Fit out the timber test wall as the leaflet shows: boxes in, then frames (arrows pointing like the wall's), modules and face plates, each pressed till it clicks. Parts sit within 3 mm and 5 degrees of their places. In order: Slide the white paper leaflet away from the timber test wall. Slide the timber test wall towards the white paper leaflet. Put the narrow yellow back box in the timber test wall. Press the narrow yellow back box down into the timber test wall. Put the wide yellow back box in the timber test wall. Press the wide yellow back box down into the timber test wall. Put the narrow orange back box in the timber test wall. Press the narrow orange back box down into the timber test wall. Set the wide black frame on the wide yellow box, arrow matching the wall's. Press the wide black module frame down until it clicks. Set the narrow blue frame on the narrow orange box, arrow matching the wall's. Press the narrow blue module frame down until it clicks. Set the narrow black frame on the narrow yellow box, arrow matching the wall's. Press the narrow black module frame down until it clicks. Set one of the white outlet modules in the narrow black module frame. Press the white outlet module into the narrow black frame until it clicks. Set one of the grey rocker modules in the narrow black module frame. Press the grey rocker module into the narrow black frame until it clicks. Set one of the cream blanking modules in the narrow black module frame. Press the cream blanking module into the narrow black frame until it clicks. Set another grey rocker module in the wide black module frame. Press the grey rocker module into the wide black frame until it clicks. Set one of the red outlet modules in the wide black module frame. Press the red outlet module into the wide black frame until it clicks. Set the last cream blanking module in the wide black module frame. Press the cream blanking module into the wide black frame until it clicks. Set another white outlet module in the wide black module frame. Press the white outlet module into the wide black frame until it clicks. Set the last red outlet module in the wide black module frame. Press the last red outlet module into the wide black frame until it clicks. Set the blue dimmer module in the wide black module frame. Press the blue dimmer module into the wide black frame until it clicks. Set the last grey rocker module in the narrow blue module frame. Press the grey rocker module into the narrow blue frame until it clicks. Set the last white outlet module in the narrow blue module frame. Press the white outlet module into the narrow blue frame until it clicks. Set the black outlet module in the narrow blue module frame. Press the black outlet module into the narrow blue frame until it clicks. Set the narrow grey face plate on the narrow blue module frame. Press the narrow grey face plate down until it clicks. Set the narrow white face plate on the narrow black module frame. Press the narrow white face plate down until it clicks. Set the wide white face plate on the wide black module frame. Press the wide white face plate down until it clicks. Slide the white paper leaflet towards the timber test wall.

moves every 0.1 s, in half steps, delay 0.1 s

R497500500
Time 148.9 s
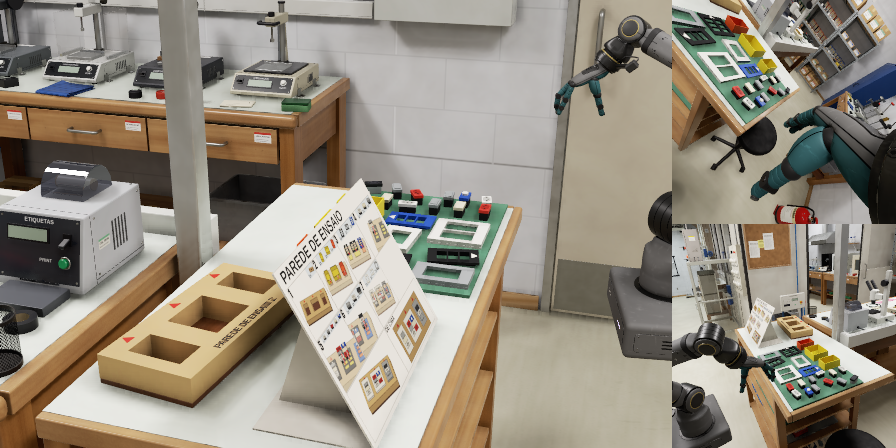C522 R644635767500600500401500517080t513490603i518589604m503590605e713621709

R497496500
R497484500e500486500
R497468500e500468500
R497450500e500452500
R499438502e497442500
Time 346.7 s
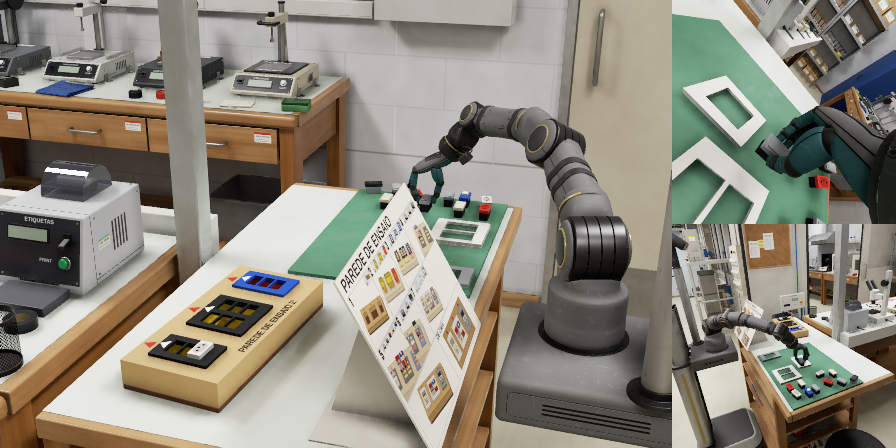C522 R548674720500600500405500532019t513523604i517554605m503555605e598619641

B498558500
B499549500
B499537500
B500522500
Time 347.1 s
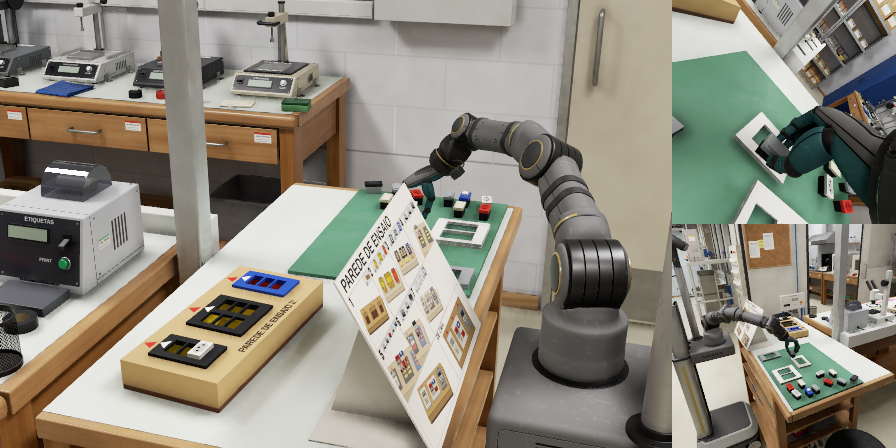C522 R541674698500600500405500532019t513523604i517554605m503555605e591620618

hold
Rt500510498
hold
hold
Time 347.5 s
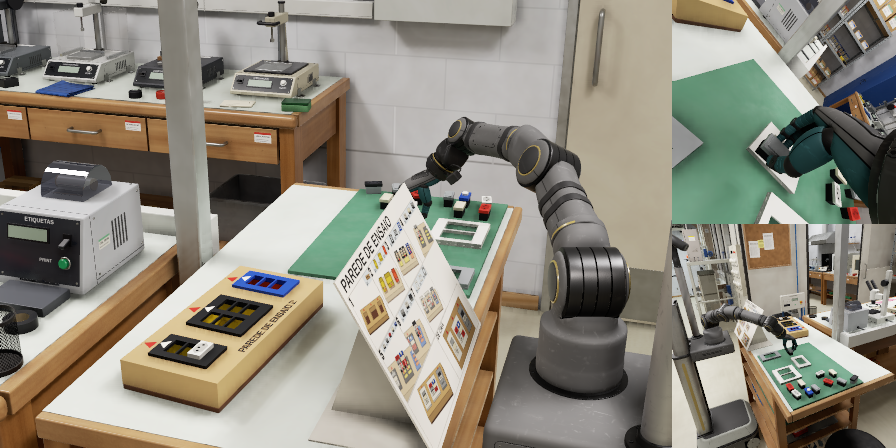C522 R540674693500600500405500532019t513523604i517554605m503555605e589620613

hold
hold
R484498485
R465496467
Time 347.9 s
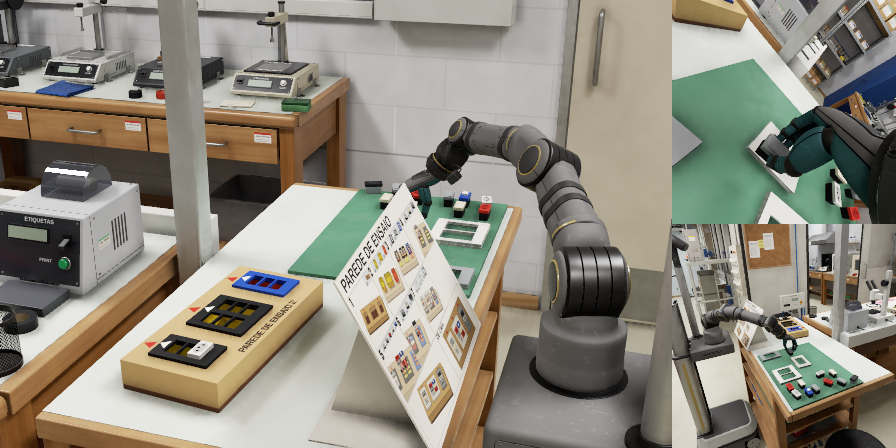C522 R540674693500600500405500532019t512523604i517554605m503555605e589619613

R437492438
R415490415
R397488395500502500500
R389488383
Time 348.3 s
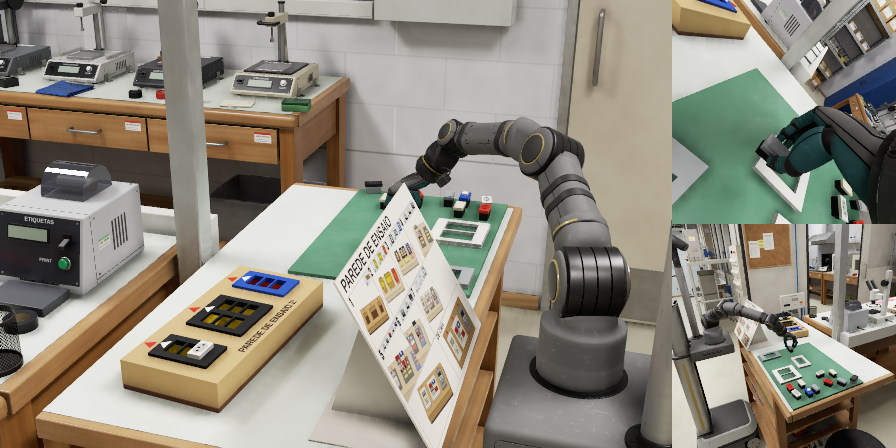C522 R530673683500600500405500532019t512523604i517554605m503555605e588609608

R385488378
R385488378500502500500
R387488376498502499500
R387486376498504499500
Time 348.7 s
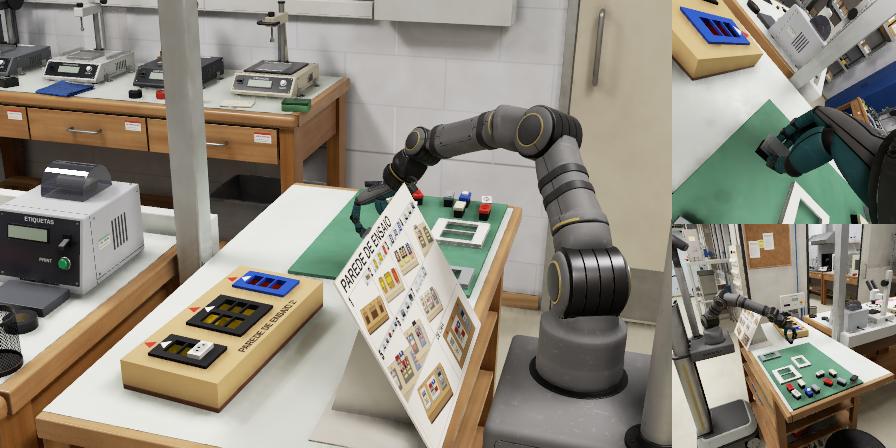C522 R511671664501600501406500533019t512523604i517554605m503555605e582598599

R386486374
R388486375
R388488375499502502500
R389492373
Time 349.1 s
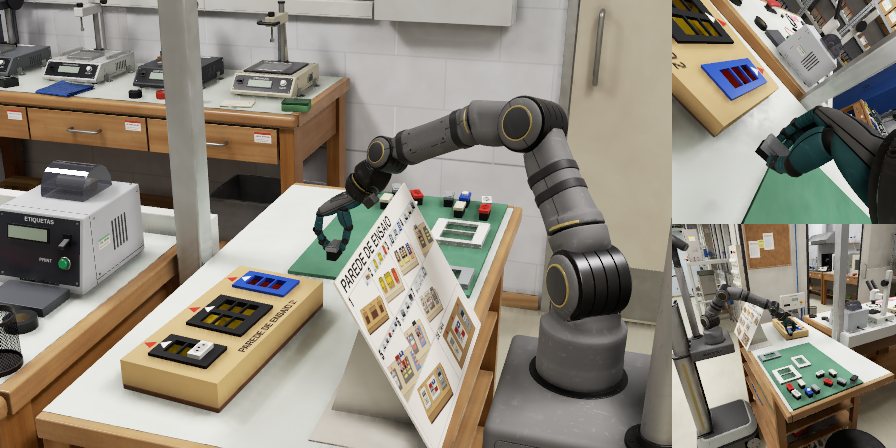C522 R493669644501600500406501535019t512523604i517554605m503555605e573593590

R389494373499504502500
R390498372
R393498371500504500500
R395498370
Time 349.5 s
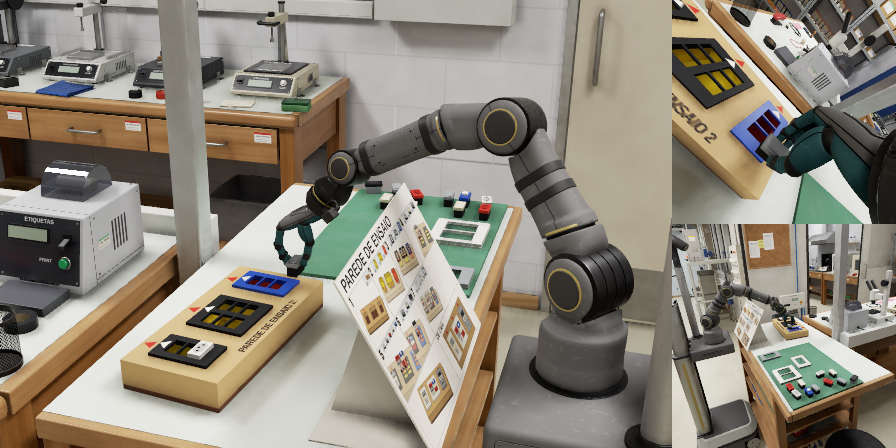C522 R475668624501600499407501536019t512523604i517554605m503555605e562592581

R395498370500504500500
R396500368
R397500367500504500500
R397500367
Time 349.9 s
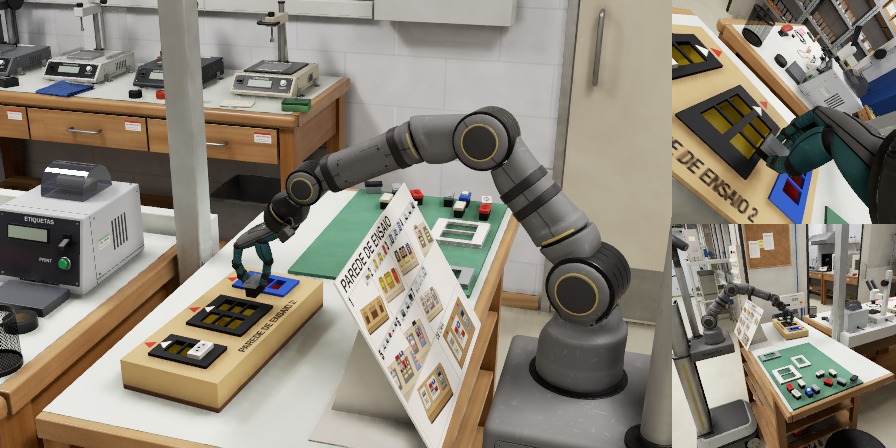C522 R460668606501600499407502538019t512523604i517554605m503555605e554594573

R400498366
R405500370499502502500
R417500383
R432502403
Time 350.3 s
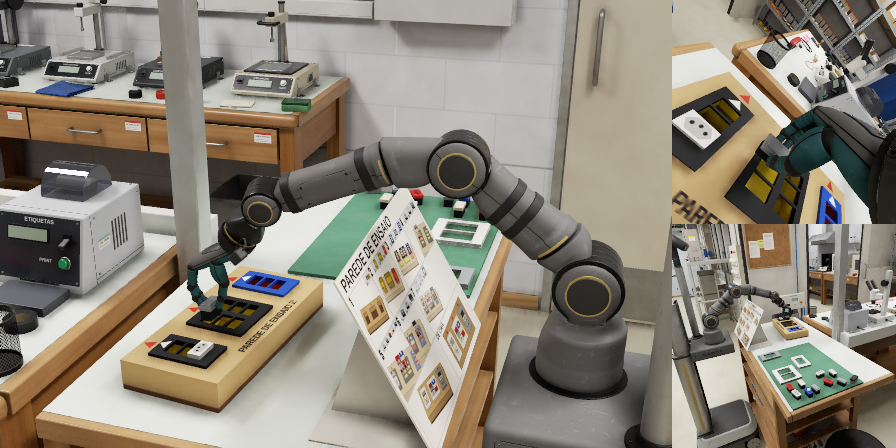C522 R443668584502600499408502539019t512523604i517554605m503555605e542602563

R452506430502502501500
R468510453
R483512473
R490510487
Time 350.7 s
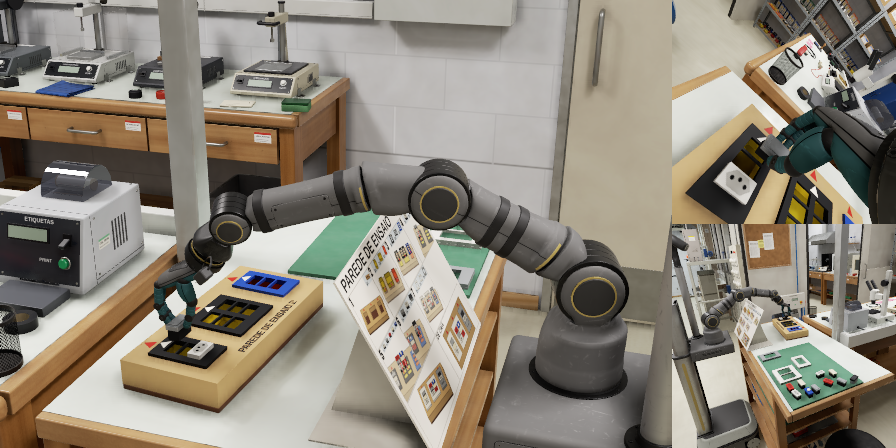C522 R433669571501600499408502540019t512523604i517554605m503555605e535610557

hold
hold
hold
hold
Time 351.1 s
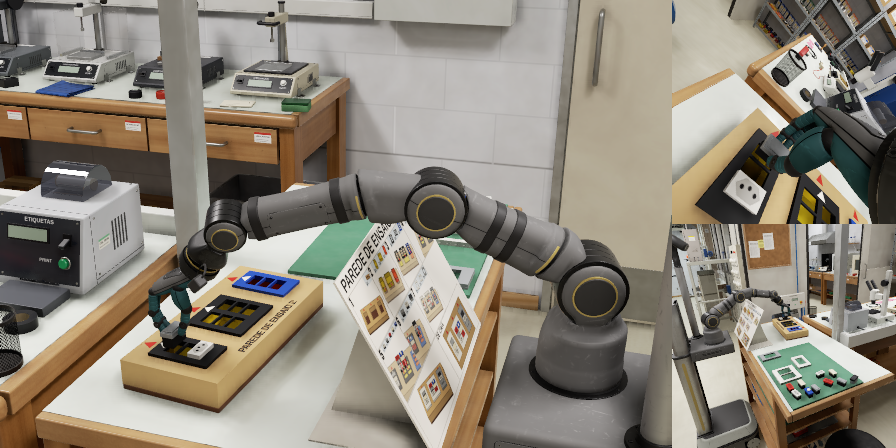C522 R432671569501600500408501540019t512523604i517554605m503555605e534612556

hold
Rt500511497i500493498
R503498503
hold
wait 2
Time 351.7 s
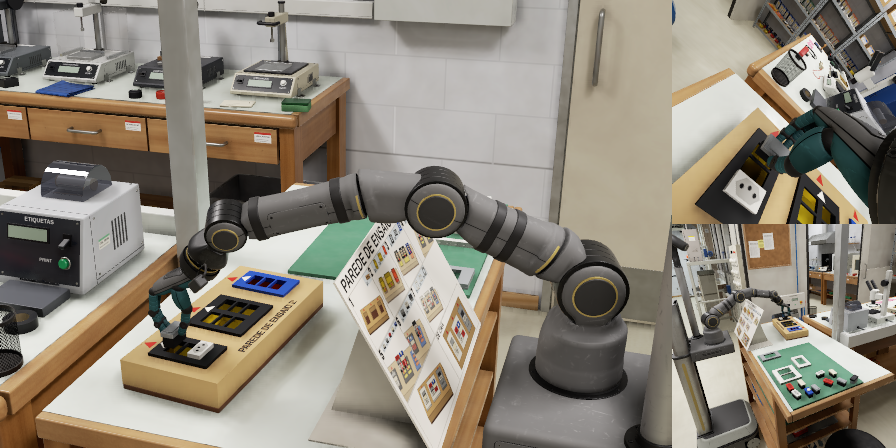C522 R432671569501600500408501540019t512523604i517554605m503555605e534612556

R500500503
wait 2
R502502501500504503500
R502504501500506503500
R502506501500506503500
R500506500
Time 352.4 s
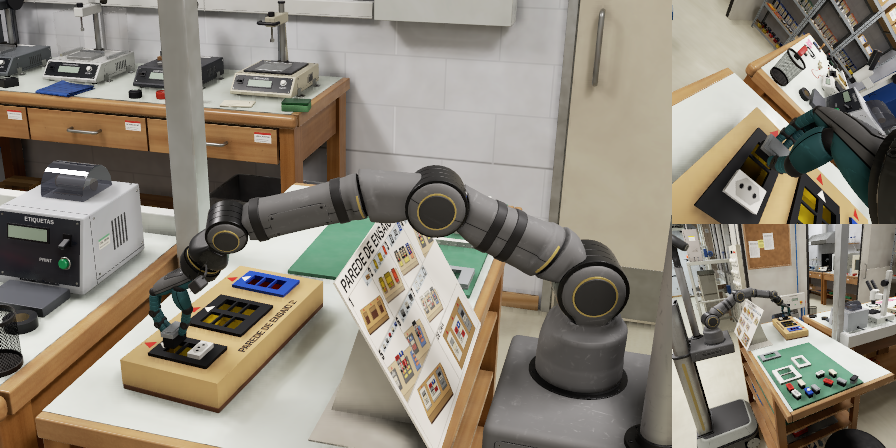C522 R432671569500600500409500542019t512523604i517554605m503555605e535612555

R500508500t502511497
R500508500
R502508501
R502508501
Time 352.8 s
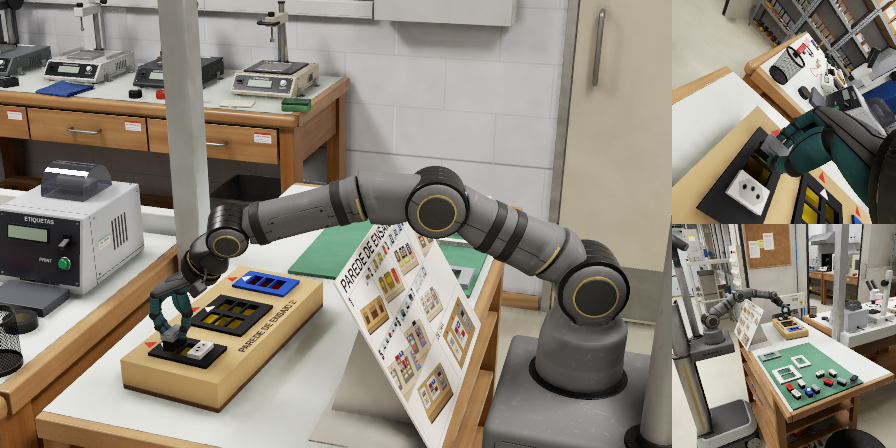C522 R432673569500600500410500543019t512523604i517554605m503555605e534612555

R502508501
R502508501
hold
hold
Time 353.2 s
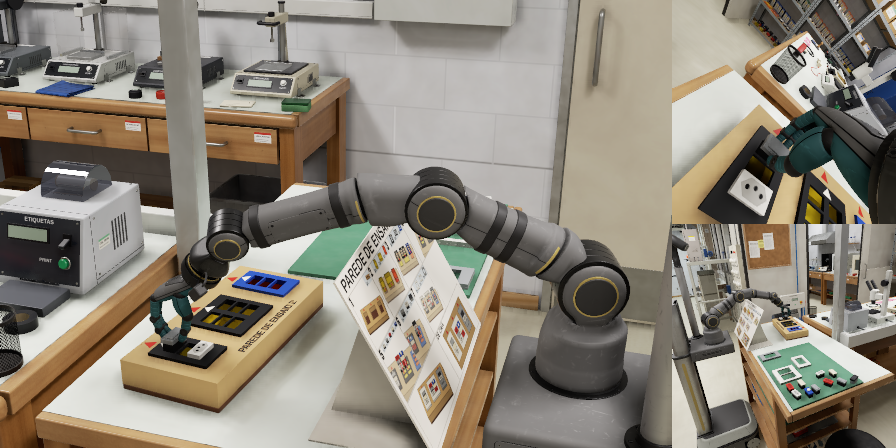C522 R432674569499600500410500543018t512523604i517554605m503555605e534612555

hold
R500500503t501508498i500495499m500498500
Rt500503500i500498500m500499500
Rt500499500i500501500m500501500
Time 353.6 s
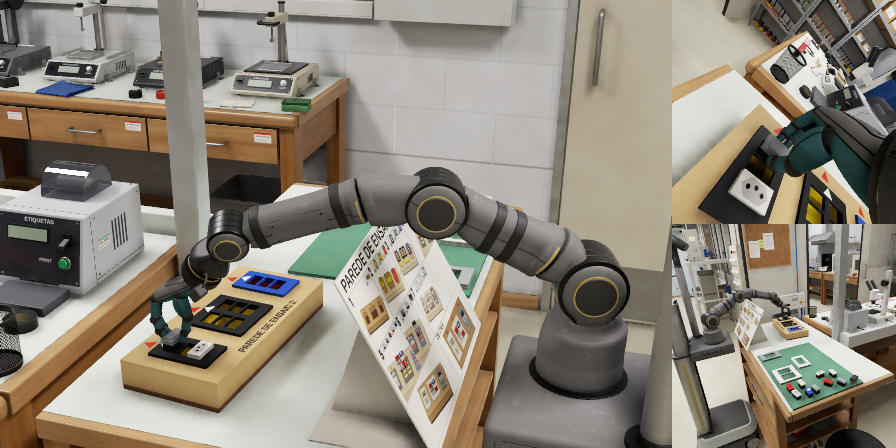C522 R432674569499600500410500543019t512523604i518554605m503555606e534612555

R500498500t500499500i500501500
Rt500498500i500502500m500502500
Rt500498500i500502500m500503500
Rt500496500i500504500m500504500
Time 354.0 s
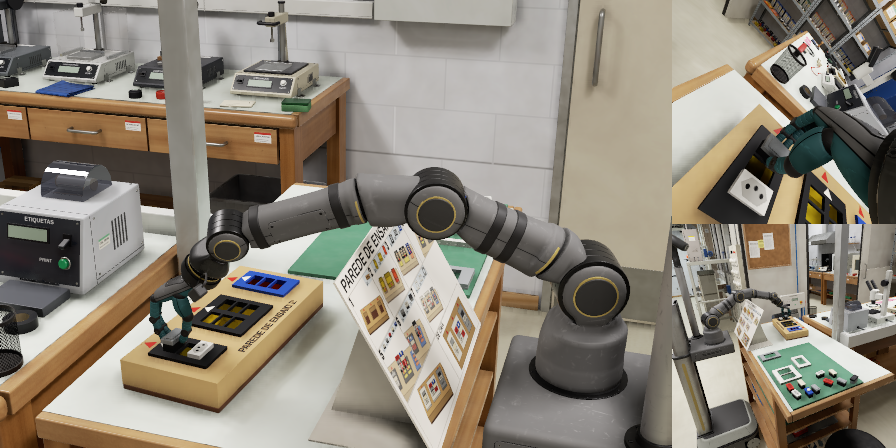C522 R432674569500600500410500543023t512521605i518556606m503557606e534612555

Rt500497500
Ri500503500
hold
R500492503
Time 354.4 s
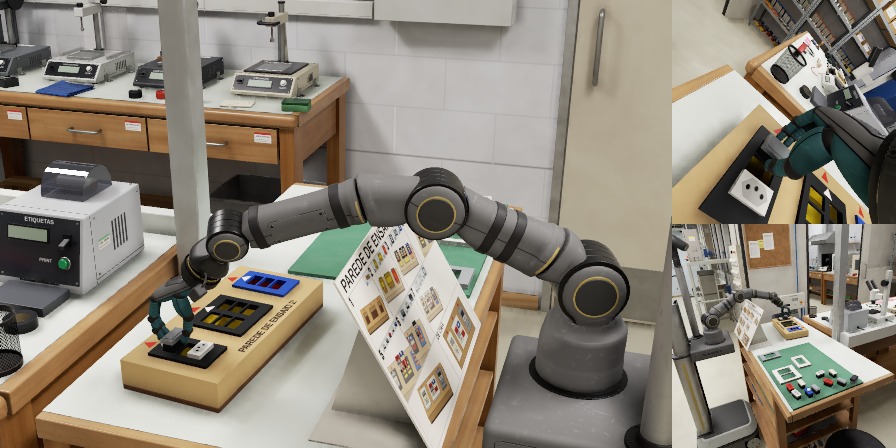C522 R432674569500600500410500543029t512518604i518560606m503560606e534612555

R500480503
R502472501
R502472501
R502480501t501507500i500493500m501493500
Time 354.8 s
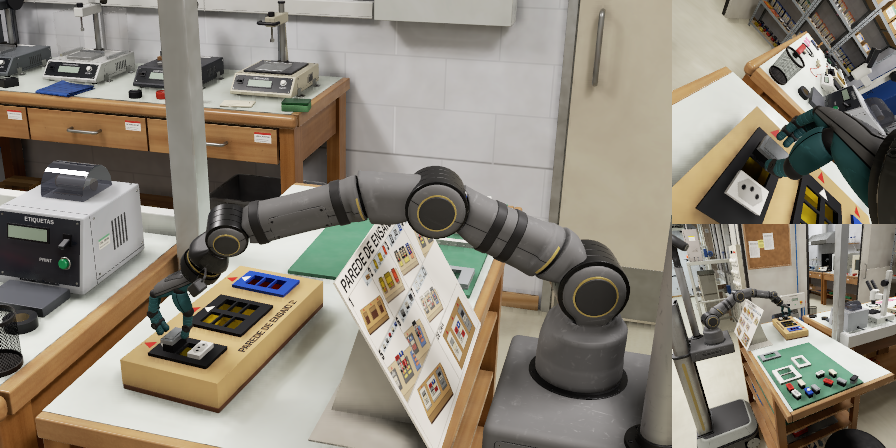C522 R432671569500600500410500543030t512518604i518561606m503560606e535612555

R502486501t501512500i500487500m501488500
Rt501507499i500494499m500497499
Rt502519494i499488496m500493497
Rt500502500i500496500m500496500
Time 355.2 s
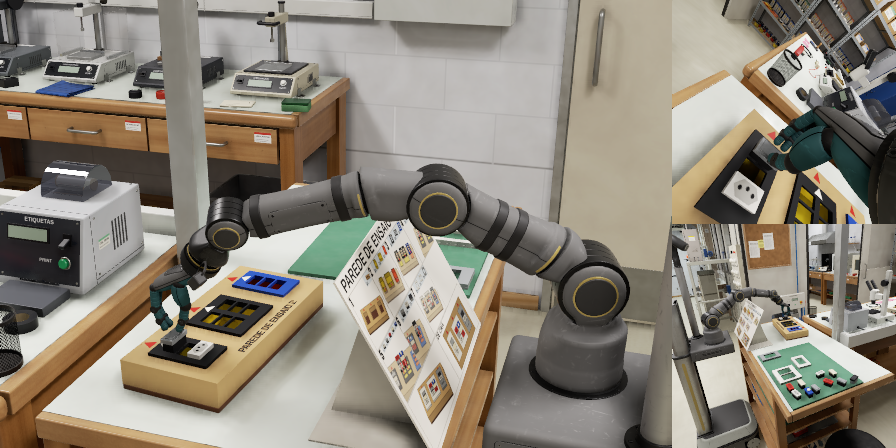C522 R432669569500600500410500543008t513530603i517550604m503552605e535611555

Rt499499501
Rt499496503m500498501
Rt501509497i500492497m500496498
Rt503526488i499483491m500491495
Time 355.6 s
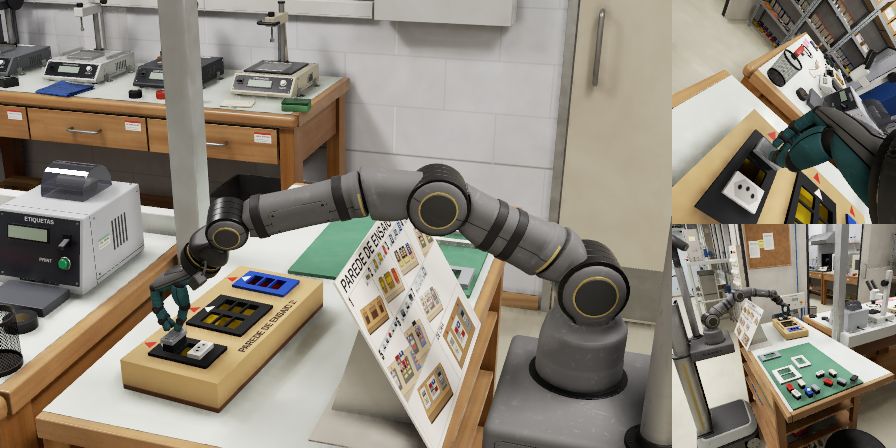C522 R432669569500600500410500543002t513532604i518545605m504547605e535611555

Rt500499500i500502500m500501500
R500502503
R503508503500496500500m500504502
R503516503
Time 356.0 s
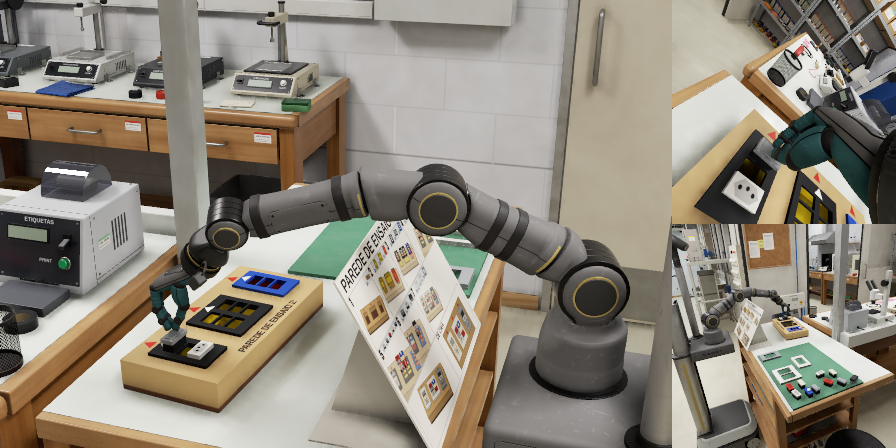C522 R432669569500600500410500543001t513533603i517547605m503547605e535611555

R503522503500494500500t500499501
R502526501
R502532501
R502536501500498497500
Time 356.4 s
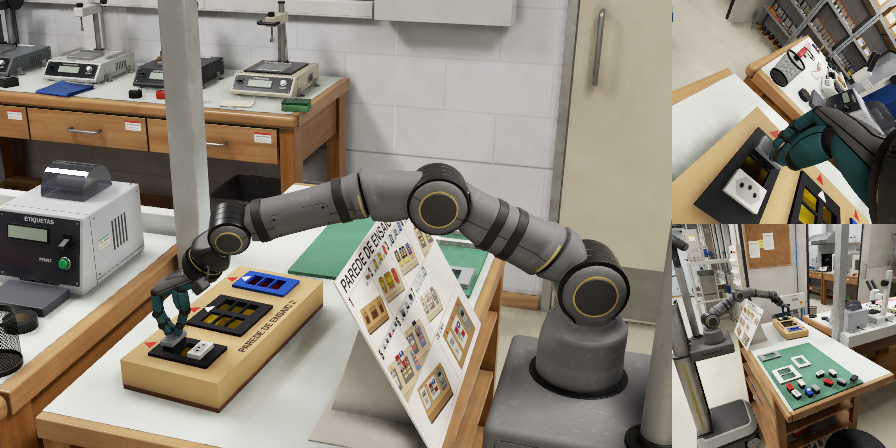C522 R432673569499600500408499540003t513531605i518547605m503547605e535611556

R502532501i500501501
R502534501m500501501
R502534501
Rm500501501
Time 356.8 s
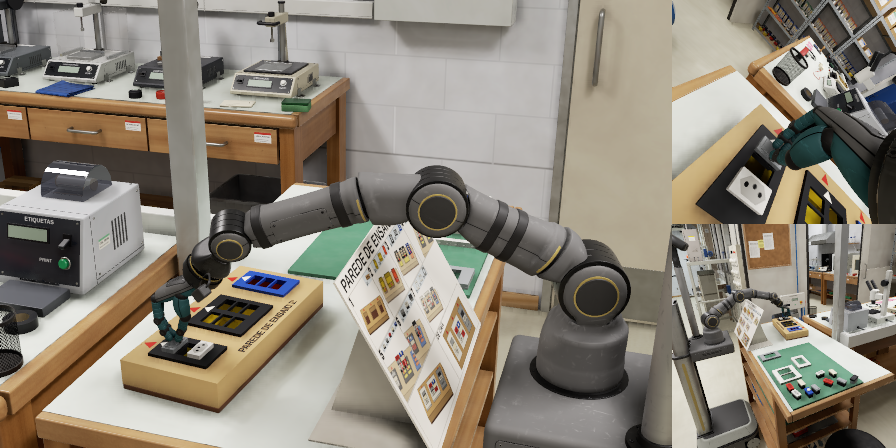C522 R432674569498600500408499540002t513531605i517545605m503547605e534612556

Ri500504501
hold
Ri501505502m500502502
hold
Ri501505502
R503526500t499498500i501509502m500505502
R503520500t499497500i501510502m500506502
R503510500t499497499m500507502
R502494501t499491500i500516502m500513502
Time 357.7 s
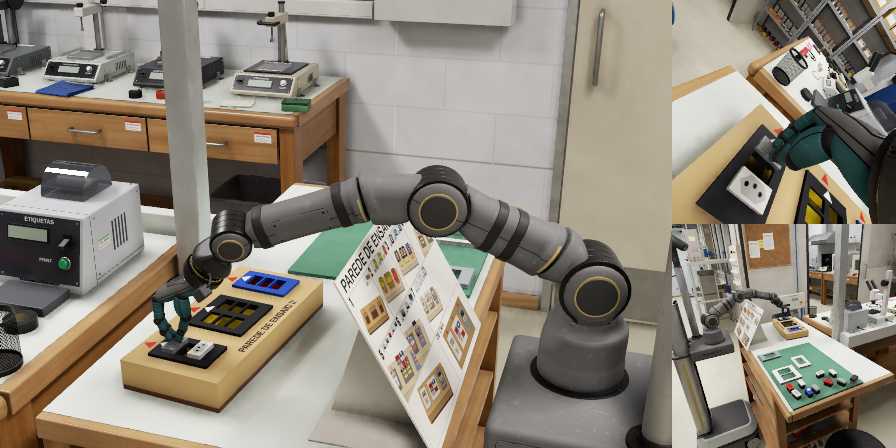C522 R433674569499600500408499540005t513530604i518547605m504548605e535612556

R499480502t500488500i500523500m500519501
R497472503t500488500i500526499m500522500
R499466502t501492500i500507499m500508499
Ri500497500m500499499
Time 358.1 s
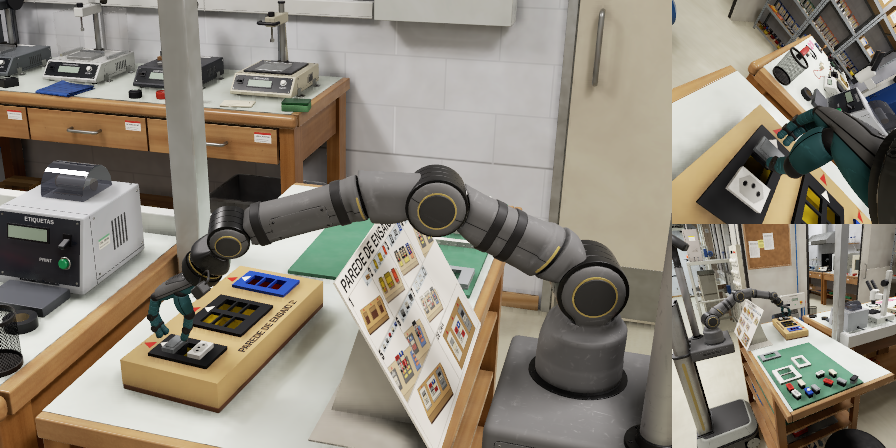C522 R432672569500600500408500540039t512518604i518571605m504568606e535611556

R502488501i500493501m500495500
hold
Ri500498500
hold
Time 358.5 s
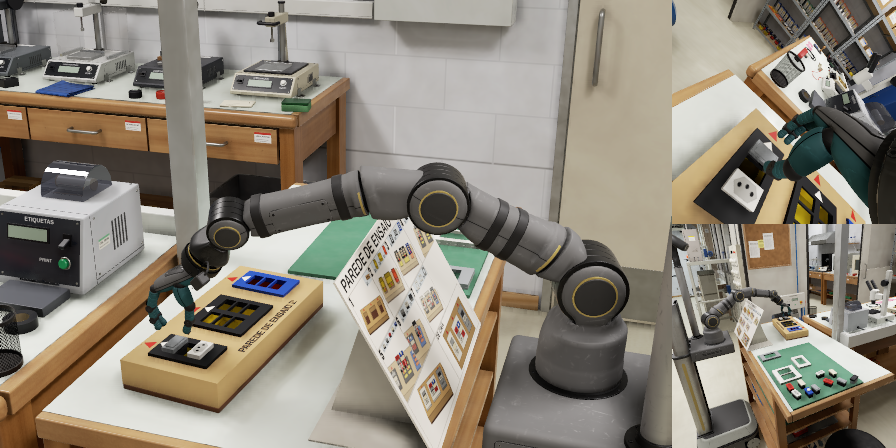C522 R433669569500600500408500540036t513515604i518564606m504564605e535611556

hold
B500498500
B500490500
B500479500
B500467500
